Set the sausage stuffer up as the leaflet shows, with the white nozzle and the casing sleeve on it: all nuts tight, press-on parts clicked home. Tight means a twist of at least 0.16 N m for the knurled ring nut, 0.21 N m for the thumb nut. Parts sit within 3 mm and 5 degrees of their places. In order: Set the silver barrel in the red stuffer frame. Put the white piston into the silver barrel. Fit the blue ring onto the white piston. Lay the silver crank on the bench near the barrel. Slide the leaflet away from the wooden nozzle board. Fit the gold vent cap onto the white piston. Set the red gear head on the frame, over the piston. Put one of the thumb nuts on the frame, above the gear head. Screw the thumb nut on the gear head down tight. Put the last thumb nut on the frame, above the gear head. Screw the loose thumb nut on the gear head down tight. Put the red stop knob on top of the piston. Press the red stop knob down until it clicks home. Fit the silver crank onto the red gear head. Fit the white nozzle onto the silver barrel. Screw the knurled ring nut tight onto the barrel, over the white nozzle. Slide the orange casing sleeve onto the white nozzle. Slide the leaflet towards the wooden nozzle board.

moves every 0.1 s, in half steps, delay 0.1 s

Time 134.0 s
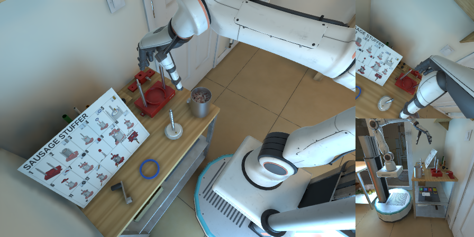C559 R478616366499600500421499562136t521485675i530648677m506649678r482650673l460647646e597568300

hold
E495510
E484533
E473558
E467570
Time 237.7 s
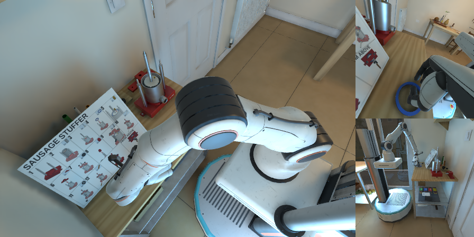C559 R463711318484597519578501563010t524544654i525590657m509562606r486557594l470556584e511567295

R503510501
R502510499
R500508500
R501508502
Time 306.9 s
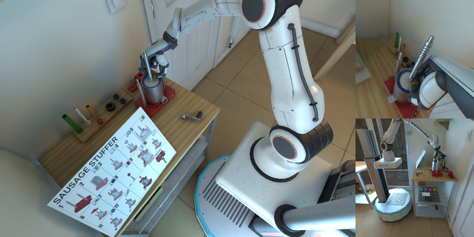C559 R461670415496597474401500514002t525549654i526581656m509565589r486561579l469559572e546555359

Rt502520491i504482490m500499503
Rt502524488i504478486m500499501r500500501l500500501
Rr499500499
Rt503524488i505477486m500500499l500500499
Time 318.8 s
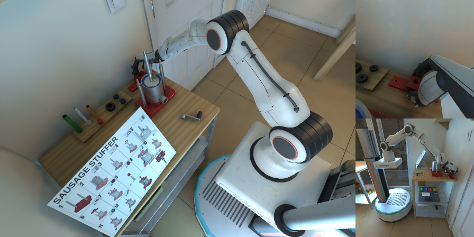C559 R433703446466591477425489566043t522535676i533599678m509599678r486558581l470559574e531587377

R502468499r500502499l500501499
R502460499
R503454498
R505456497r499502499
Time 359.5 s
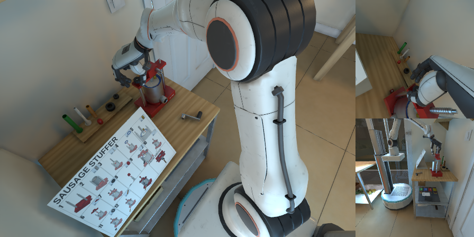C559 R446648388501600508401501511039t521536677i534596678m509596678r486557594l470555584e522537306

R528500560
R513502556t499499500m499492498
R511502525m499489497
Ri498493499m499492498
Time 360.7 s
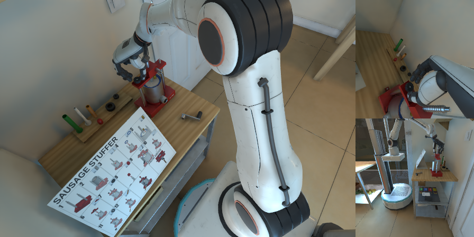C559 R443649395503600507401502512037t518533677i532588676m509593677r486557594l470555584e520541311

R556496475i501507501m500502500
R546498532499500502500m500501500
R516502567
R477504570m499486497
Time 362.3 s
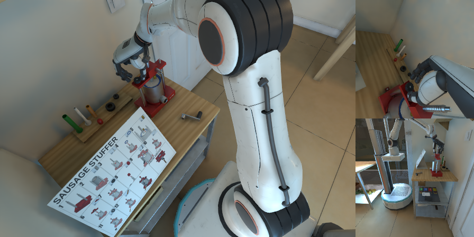C559 R443649395502600507401501512041t517533677i534596678m509594677r486557594l470555584e520541311

R557496473t503504499m500502500
R548498533
R516502567m500493498
R476504569m499486497
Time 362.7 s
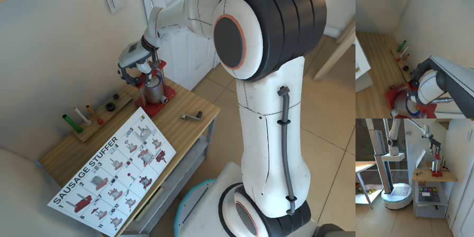C559 R450648393501600508401500511044t522537676i534598678m510607680r486557594l470555584e525536306

R454502538t500499500m499489497
R460502470i499496499m500498499
R488498426i500499500m500502501
R531496430m500503501
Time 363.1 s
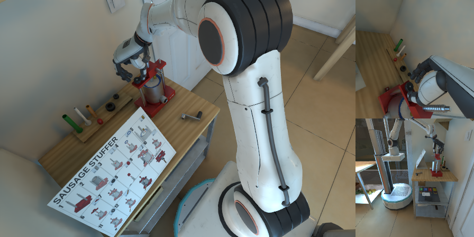C559 R443649395502600507401501512041t518533677i534596678m509594677r486557594l470555584e520541312

R556496475t502504500
R548498533t500501500
R516500567
R476504569m499486497
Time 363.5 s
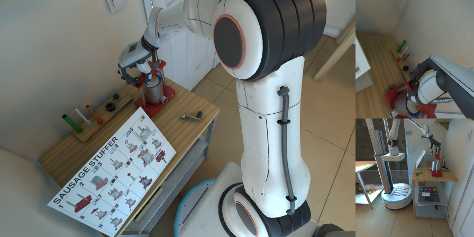C559 R450648393501600508401500511045t521537677i534598679m510607680r486557594l470555584e525536306

R454504538m499489497
R460502470m500498499
R489496424m500502500
R531494430m500503501
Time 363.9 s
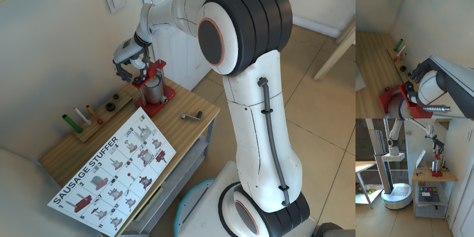C559 R443649395502600507401501512041t518533677i534596678m509594677r486557594l470555584e520541311

R557498473t503504500
R548500533t501501500
R526502563
R517504550m499486497
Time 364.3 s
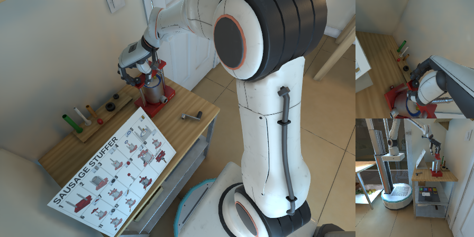C559 R450648392501600508401500511044t522537677i534597679m510607680r486557594l470555584e525536306

R515502522m500487497
Ri497489498m500493498
Ri497485497
Ri497483497
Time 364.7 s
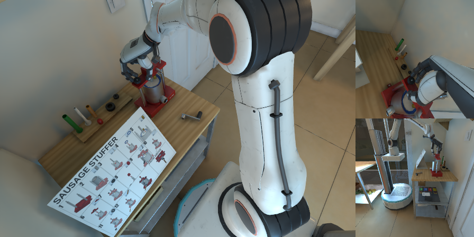C559 R451648397501600508401500512042t522537677i535607680m509594677r486557594l470555584e524539310

R492506514i497481497
R462508529i497479496m500499500
R454508503499500497500i497481496m500503501
R469502445i499492498m500504501
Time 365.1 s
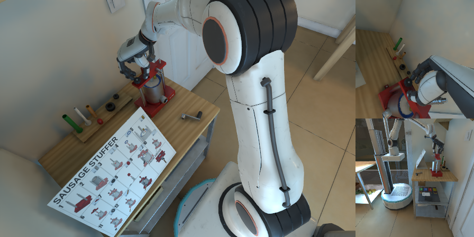C559 R447649399502600508401501512034t522537677i533593677m509592677r486557594l470555584e522541312

R508496423i501506502
R548494445i502510503
R557498501i501509502
R537500552
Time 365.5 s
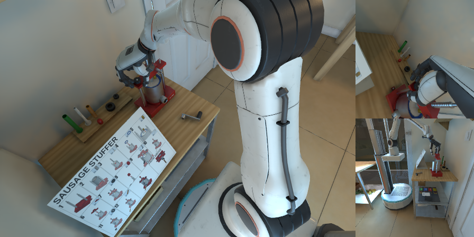C559 R449649388502600508401501512040t521536677i533593678m509603679r486557594l470555584e524536305

R502504573m499489498
R464504565m498484497
R455502518i498494499
R467500446m500500499
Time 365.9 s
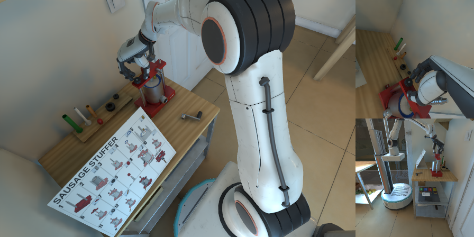C559 R445650400502600507401502511038t522537677i534597678m509594678r486557594l470555584e521541313

R508496423i500499500m501502500
R548496445i500501500m501503501
R558498499
R536498553
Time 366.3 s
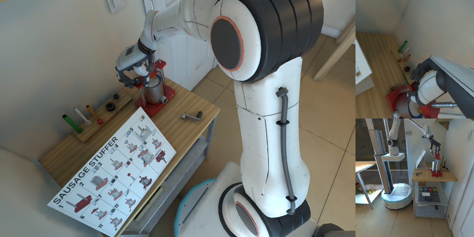C559 R449649388502600508401501512042t521536677i533596678m510602680r486557594l470555584e524536305

R501502574m498489497
R464504569m497483496
R454502519i498494499
R467500446m499500500
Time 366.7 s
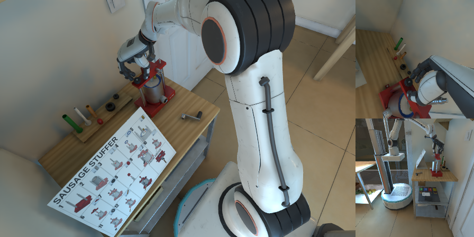C559 R446650400502600507401502511038t522537677i534597678m509594677r486557594l470555584e521541313

R506496422m500503501
R548496445
R557498501
R537498552
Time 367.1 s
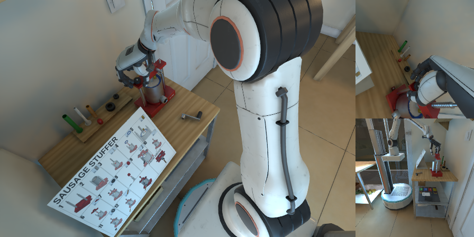C559 R448650388502600508401501512040t521536677i533596678m509598679r486557594l470555584e524536305

R502504573m499489497
R465504568m498483496
R454502519
R467500446m500499500
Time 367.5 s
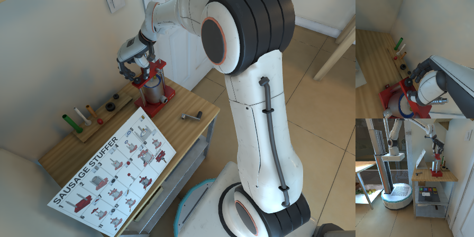C559 R447650399502600507401501511039t522537677i534598678m509595678r486557594l470555584e521541313

R506494422m500503501
R548496442
R558498499
R539500553
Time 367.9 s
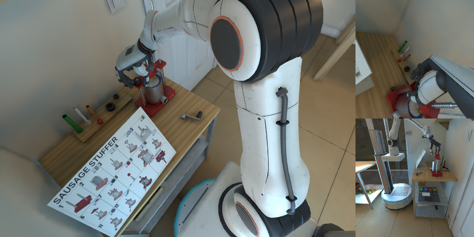C559 R448650388502600508401501512040t521536677i533596678m509598679r486557594l470555584e524536305

R501504574m499489497
R462504568m498483496
R454502519
R470500445m500499500
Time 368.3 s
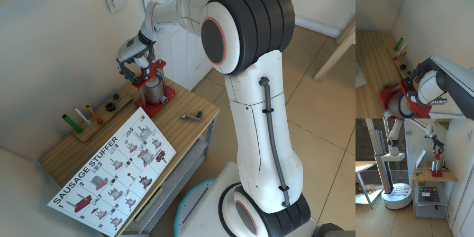C559 R445650400502600507401502511038t522537677i533597678m509594677r486557594l470555584e521541313

R494496434503490502500m500503501
R512498475502470501500
R523504516498458499500
R528506528497454501500
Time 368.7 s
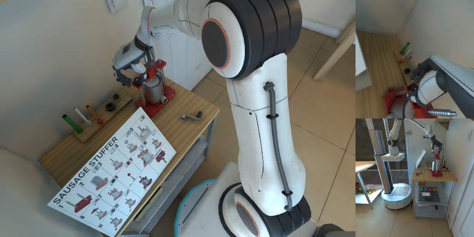C559 R445650392502600509400502497038t521536677i533596678m508596678r486557594l470555584e521539310

R523502520497466501500
Rm501500500
R506502501498496499500
hold
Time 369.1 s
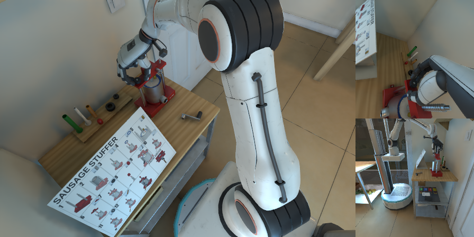C559 R448650395500600508403501478039t521537677i533596678m509597678r486557594l470555584e520545317

hold
Ri501500500
Rt500505500
Ri500501500
Rt500505500i499500500
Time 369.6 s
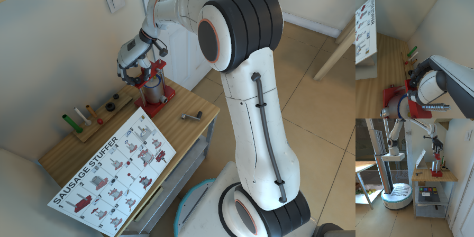C559 R448650395500600508403501477038t522538677i534597678m509597678r486557594l470555584e520545317

Rt500504500
Rt500504500
hold
Rt499504500
Rm500499500
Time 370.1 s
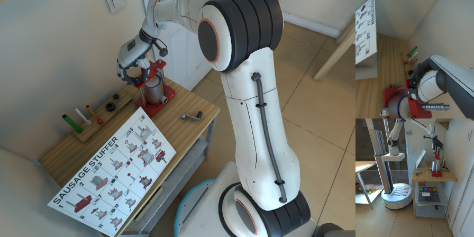C559 R448650395500600508403501477031t522545677i533598678m509597678r486557594l470555584e520545317

Rt500504500
Rt500504500
Rt500505500
Rt500506500
Rt500507499
Rt500508499
R501504498t500508499
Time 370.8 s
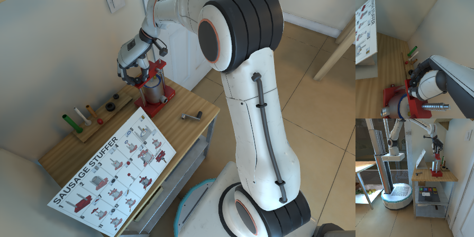C559 R448650395500600508403502477029t522549678i534598678m509598678r486557594l470555584e520545317

hold
Rt500508499
Rt500508499
Rt501513496i500494499m499494498r500500499l500500499
Rt502528489i499486497m499486495r500500496l500501497
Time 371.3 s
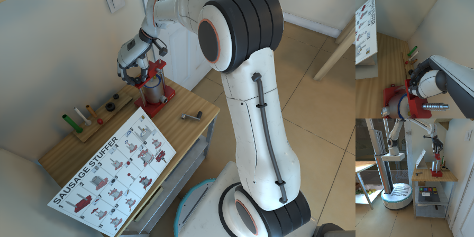C559 R448650395501600508403502477025t522553678i534599678m509599679r486557594l470555584e520545317

Rt504541480i498479494m499478492l501501496
Rt505543479i497478493m499478491r500500496l501501496
Ri496477493r500500496l501501496
Rr500500496
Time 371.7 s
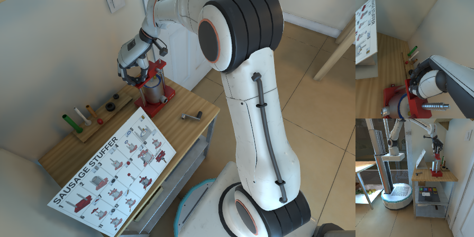C559 R449650395500600508403502477021t522555677i535597678m508597678r486557589l470556580e520545317

Rr500501496l500501497
Rr500501496l500501497
hold
Rr500501496l500501497
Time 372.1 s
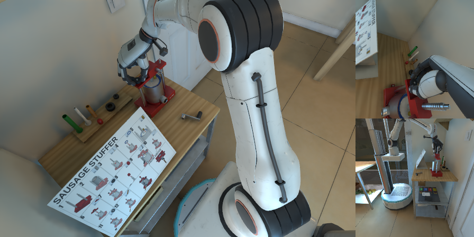C559 R449650395501600507403502477021t521555677i534597678m508597678r486558584l470558576e520545317

R501498498500500500500
hold
Rr499502498l500501499
hold
hold
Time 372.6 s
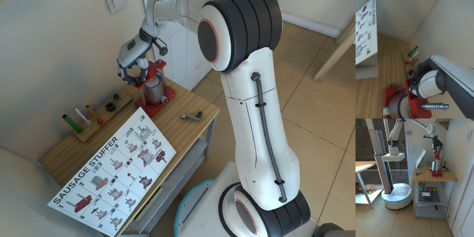C559 R449650395501600507403502477021t521555677i534597678m508597678r486560580l469559573e520545318

Rt502524491i498487497m501488496
R498502499t500502500i500499500m500499500r500499500
Rt500499500i500501500m500501500
Rt500499500i500502500m499501500
R501504498t500499499i500502500m500502500
R501504498501500503500t500498500i500503500m500503500
Rt500489499i500506500m500507500r500500504l501497503
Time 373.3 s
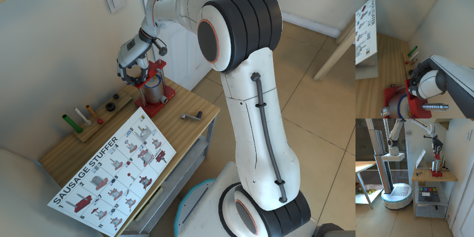C559 R448650395501600507403502477025t522552678i534599678m507598678r486559580l469560572e520545318

Rt500482499i500504500m501504500r501499505l500499505
Rt499481499i499500500m501501500r501498510l500499506
Rt500490500i500497500r500499508l500499503
Rt500500501m501499500r499499508l501497507
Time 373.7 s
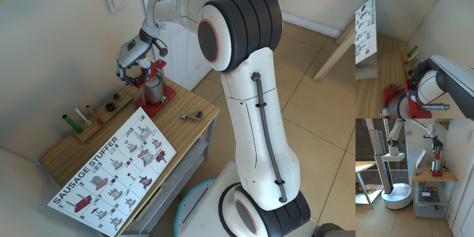C559 R448650395500600507403501477046t521536676i534604678m508602678r487558586l469558577e520545318

Rt500503501i500494500m501496501
Rt500504500m500496500
Rm500495501
Rt501513497i499494498m500495498r500501498l501501499
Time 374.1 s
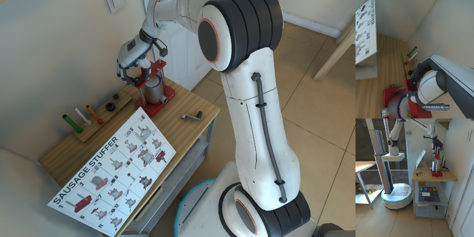C559 R448650395499600507403501477042t522536677i534597678m509599678r486557594l469555584e520545318

Rt502525493i499488497m500490496r500500496l501501497
Rt499497500i500499500m500499500r500500501l500500501
Ri500501501r500500502
R501498498t498485504i500502501m500501502
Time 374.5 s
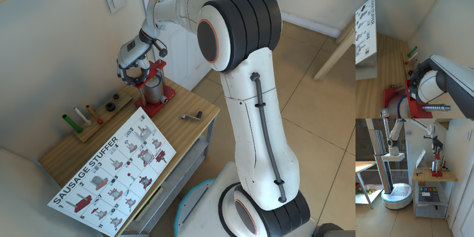C559 R448651395499600507403501477025t523549674i534595678m509595677r486557592l470556582e520545318

R493496496499500502500t500495501
R491496495l501500500
hold
R499496497t500501500
